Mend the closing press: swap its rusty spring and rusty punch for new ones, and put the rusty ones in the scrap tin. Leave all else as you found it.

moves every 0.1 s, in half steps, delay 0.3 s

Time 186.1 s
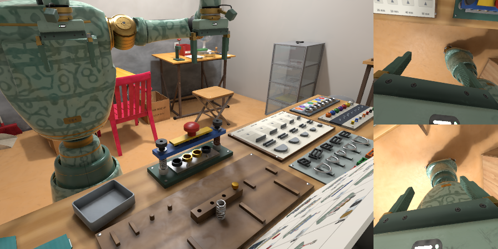C525 R416530421501600500411501454110e364477371 L520533453500600500411500455110e512509518

hold
B501501501
B504505503
R500500500 L500500500 B508511505
B512516508
B516521511
B519525513
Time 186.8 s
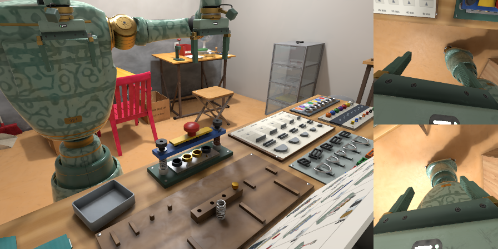C525 R419530421501600500411501454110e368477370 L522533453500600500411500454110e514509519

B522529514
B524533516
B526535518
B527537519
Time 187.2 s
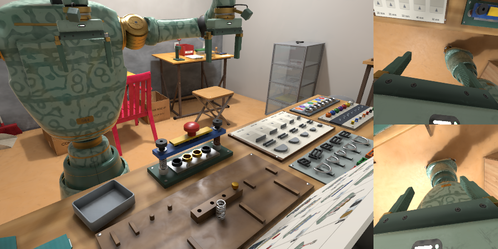C525 R431530421501600500413501451110e379477369 L534533456500600500413500451110e522509521

B528538519
B528538519
B527537519
B526536518
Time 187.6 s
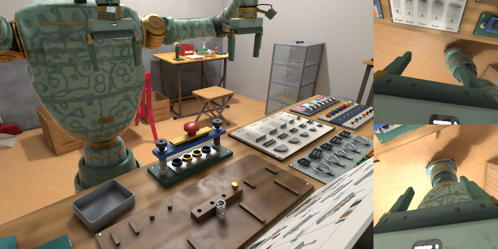C525 R453530421501600500416501446110e402477366 L553533462499600500415500447110e538509525

B525534517
B522530516
B519526514
B517522511
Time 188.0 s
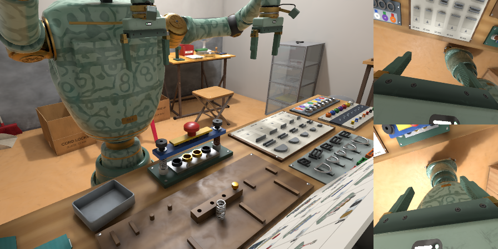C525 R475530423501600500419501442110e428477365 L573533469499600500418500442110e554509531

B514518509
B509512506
B505507503
hold
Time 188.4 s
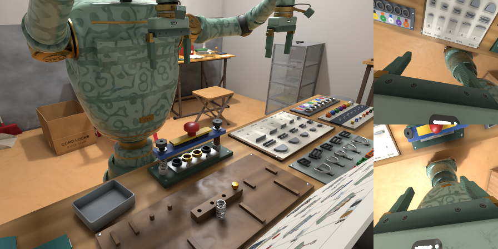C525 R492530424501600500421501438110e450477365 L588534475499600500421499439110e568509537

R496498501
hold
hold
hold
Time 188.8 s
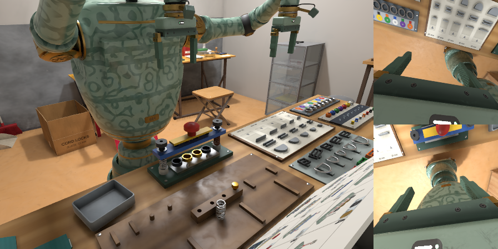C525 R494530425501600500421501438110e453477365 L590533475499600500421500438110e570509538

hold
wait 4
R497504494500516500500 L491502493500516500460
R496508488500536500460 L481508482500536500460
R495516478500566500460 L469516468500566500460
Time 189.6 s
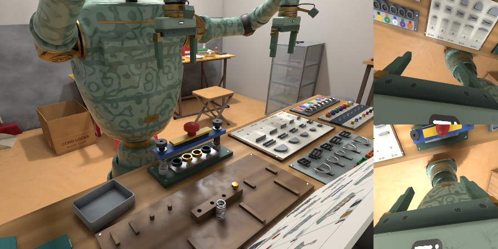C525 R494530425501600500421501438110e453477365 L590533475499600500421500438110e570509538

R494522469498592500460 L457520455500592500472
R491526463498608500475 L448522447500608500500e519514465
R491526461498614498500 L444522443500612500500e521508459
R491526463500616498500 L444524443500614500500e520506455
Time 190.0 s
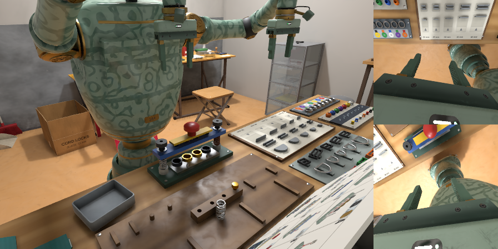C525 R493533421501600500405501469069e451478364 L585536471499600500405500469053e571512535

R491526463500618500500 L444524443500616500500e520502453
R491526461498618500500 L446524443500618500500e519498449
R491526461498616500500 L446524443500616500500e519494445
R491526463498616500500 L444524443500616502500e518498441
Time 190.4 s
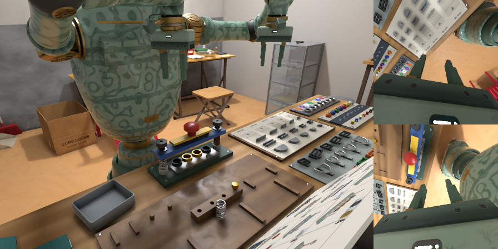C525 R492539413501600500413501549046e447484358 L574541459500600501413500549046e576514527

R491528463498618500500 L444524445500616500500e515508433
R491526463498618498500 L446524445500616500500e512516428
R491526463498616498500 L444524443500616500500e510518428
R491526463500616500500 L444524443500618502500e503520421
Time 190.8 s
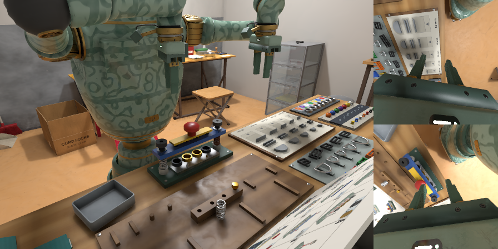C525 R490544405499600499480501598046e442492353 L562546447500600501480499598046e580513514

R493526463500618500500e473548484 L446524443500616502500e499520421
R491526463498618500500e474550485 L446524443500616502500e495524422
R491528463498616500500 L444524443498616500500e491524422
R491526463498616500500 L444524445498616500500e485526423
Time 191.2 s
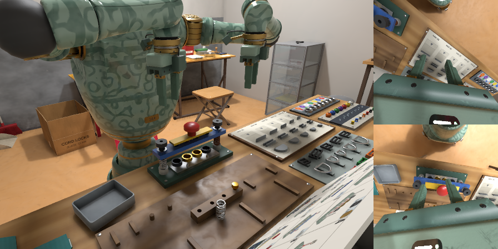C525 R488550397499600500561501579046e437500349 L551552435501600501561499579046e582517498

R493526463498616498500 L444524445500616500500e479530422
R493526463498618498500 L446524443500618500500e475530423
R491526463500616500500 L446524443500616502500e472528427
R491526463500612500500 L446524447500612502500e469528434
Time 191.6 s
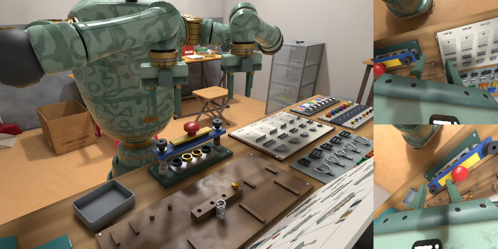C525 R486557388499600500600501495046e429513346 L537558421501600501600499496046e579523477

R493524467498604500500 L451522450498604500500e467526440
R494520475498580500500 L463516463498578500500
R496512484500552500500 L477510477500550500500
R499504494500524500500 L488504489500526500500
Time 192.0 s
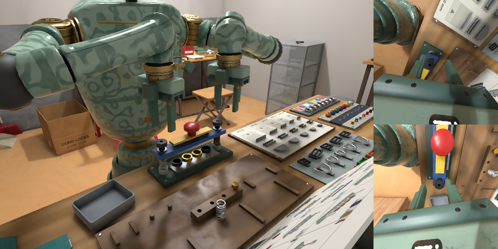C525 R484562380500600500565500424046e423522345 L526563410500600500566500425046e572529462

hold
R500500502498500500500
hold
R498498500500500500500
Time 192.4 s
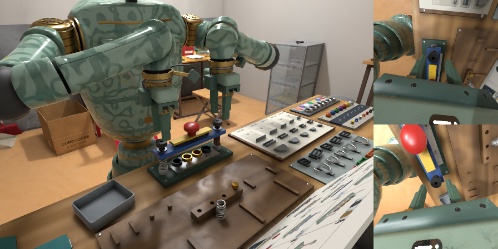C525 R484564378500600500545500411046e421525345 L523564407500600501546500411046e569531458

hold
R498498500 L497500505
R496500499 L495500505
R496502499 L495500505
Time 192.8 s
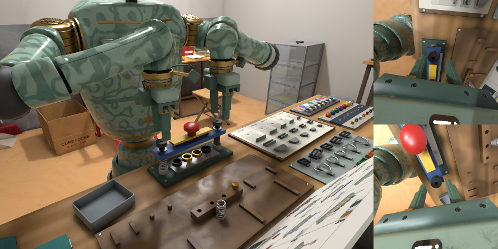C525 R484564378500600500545500411046e422525345 L523564407500600500546500411046e569531458

R496504499 L493502505
R496508501 L495508505
R498512500 L498514502
R500520500 L500522500
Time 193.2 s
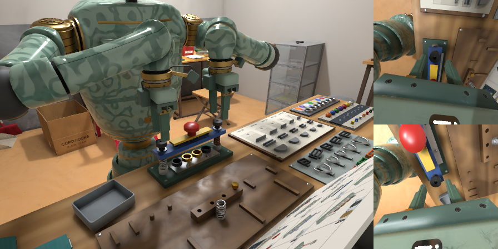C525 R483565377500600500545500411046e421525345 L522565407500600500546500411046e569531458

R500526500 L500528500
R500522502 L498524502
R498514502 L498516502
R498506502
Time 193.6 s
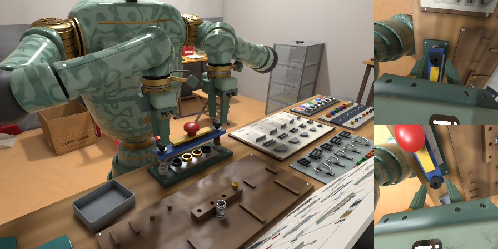C525 R483568377500600500545500411046e420526345 L522568408500600500546500411046e569534459

R500502500 L500502500
R500500500
R500500500500500500460 L500498500500500500460
R498498502500500500460 L500498502500500500460
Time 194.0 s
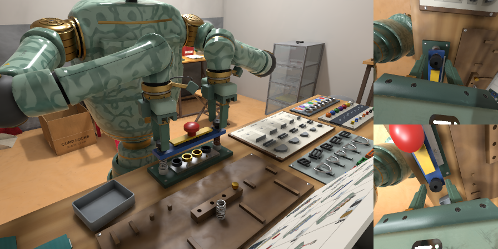C525 R483571377500600500545500411046e420529346 L522571408500600500546500411046e568537459

R498498502500500500462 L500498502500500500465
hold
R500498500500476500500 L498500502498476500500
R500498500500434500500 L498500502498434500500
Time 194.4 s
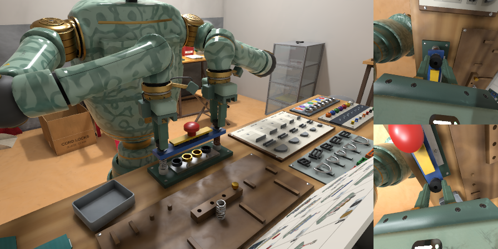C525 R483571377500600500545500411028e420529346 L522571408500600500546500411028e568537459

R500498500500402498500 L498498502500402500500e510472501
R498498500500392498500 L500498500500390500500
R498498500500390500500 L500498500500390500500
R498498502500390500500 L500498500500392500500
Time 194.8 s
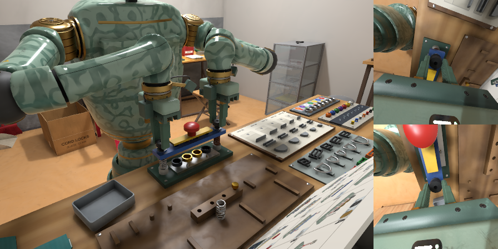C525 R483571377500600500577500436028e419525345 L522571408500600500577500436028e569534460

R498498502500390500500 L500498500500390500500
R498498502500390500500 L500498500498390500500e508468501
R498498502502390500500 L500498500498390500500
R498498502502392500500 L500498500498392500500
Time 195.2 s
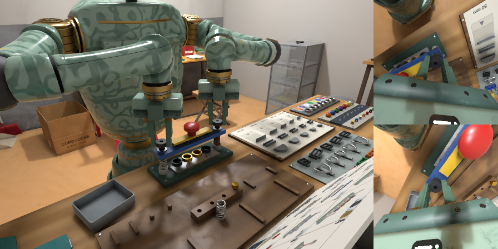C525 R483571377500600500600500500028e419520344 L522571408500600500600500501028e571528460

R496498501502392500500 L500498500498390500500
R496498501502390500500 L500498500498390500500
R496498501502390500500 L500498500498392500500e502472500
R496498501502390500500 L500498502498392500500
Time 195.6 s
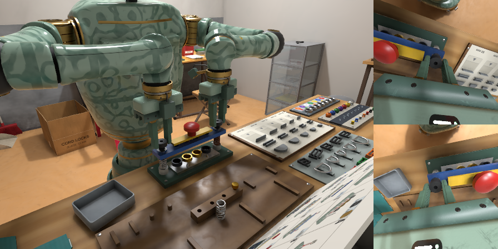C525 R483571377500600499570501572028e420513344 L522571408500600500569500572028e572521459

R496498501502392500500 L500498502498390500500
R496498501502392500500 L500498502498390500500
R496498501502390502500 L500498502500390500500
R496498499500390502500 L500498502500392500500
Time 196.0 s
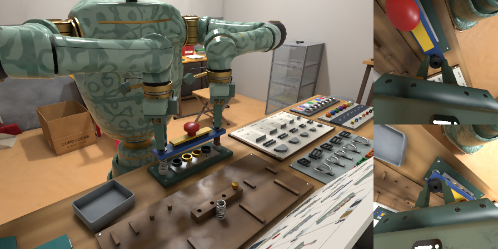C525 R483571377500600500497500600028e420508344 L522571408500600500497500600028e573514459

R496498499500392502500 L500498502500392500500
R496498499500392502500 L500498502500390500500e498470500
R496498499500390502500 L500498502500390500500
R496500499500390502500 L500498502500390500500
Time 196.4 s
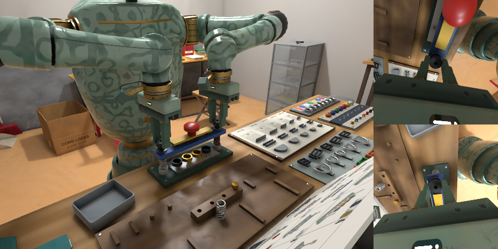C525 R483571377501600500427501568028e421503344 L522571408499600500426500567028e573506459

R496500499500390502500 L500498502500390500500
R496500499500392502500 L498496502500392500500
R496500499500392502500 L498496502500392500500
R498500498500390502500 L498496502500390500500
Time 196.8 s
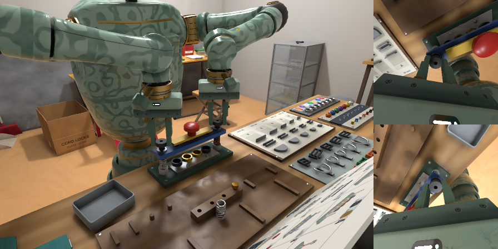C525 R483571377501600500401501485028e421497345 L522571408500600500401500484028e571498458

R498500498500408500500 L498496502500410500500
R498500498500444500500 L498496500500444500500
R498500498500474500511 L498496500500474500511
hold
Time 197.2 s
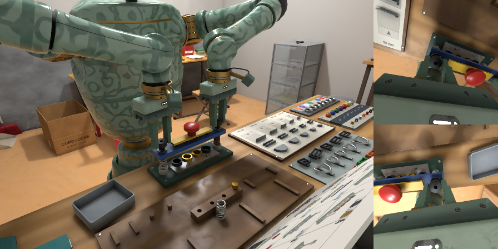C525 R483571377500600500433500426028e422494346 L522571408500600500434500425028e569492457

R498498500500500500500 L498498502
hold
hold
R500500500
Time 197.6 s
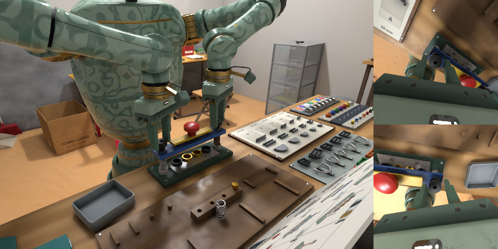C525 R483571377500600500447500415039e422493346 L522571408500600500448500415039e568489457

hold
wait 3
R500498502500546500500 L500500500500546500500e511526505
R500498502498592500500 L500500500500594500500
R500500500498614500500 L500500502500614500500
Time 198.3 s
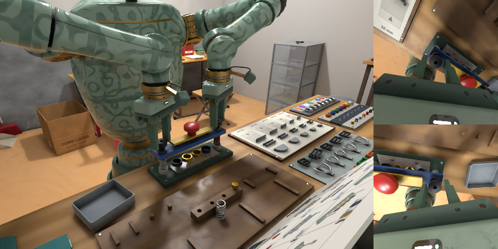C525 R483571377500600500447500415039e422493346 L522571408500600500448500415039e568489457

R498500500500614500500 L498498500500614500500
R498500500500614500500 L498500500500614500500
R498500500500614500500 L500500500500614500500
R500498502498614500500 L500500502500612498500
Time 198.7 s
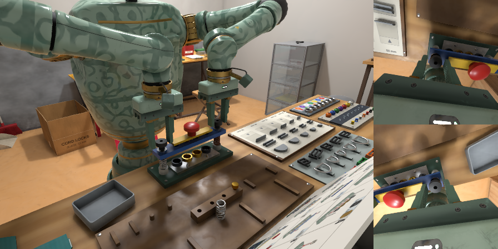C525 R483571377500600500407500463039e422496345 L522571408500600500407500463039e571497458

R500498502498614500500 L500500502500612498500
R500500502500614500500 L500500502500614500500
R500500500500614500500 L500500500502614500500
R500498500498614500500 L500500500500614498500
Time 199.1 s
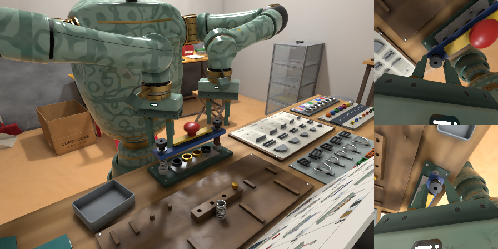C525 R483571377500600500406500534039e421500344 L522571408500600500406500533039e572502458

R500500500498614500500 L498498500500614498500e500540500
R498500502498614500500 L498498502500614500500
R498500500500614500500 L498500500500614500500
R500498500500614500500 L500500500500614500500
